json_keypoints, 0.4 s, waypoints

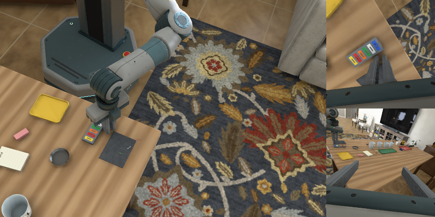R 645 -62 225, 56 78 -26, 83 -55 13, 128. L 577 581 12, 0 0 -100, -96 29 0, 11. Camera 1008 937 1070, -48 -20 -85, -52 85 10
{"right": {"points": [577.8, -156.1, 257.0, 584.2, -21.5, 215.6, 706.4, -102.6, 235.2]}, "left": {"points": [576.8, 580.9, 132.0, 562.2, 585.4, 12.0, 591.5, 576.7, 12.0]}}

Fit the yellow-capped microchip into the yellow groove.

{"right": {"points": [577.6, -155.8, 257.0, 584.1, -21.2, 215.7, 706.3, -102.3, 235.4]}, "left": {"points": [582.8, 577.0, 146.0, 569.5, 582.4, 26.0, 595.6, 571.6, 25.9]}}
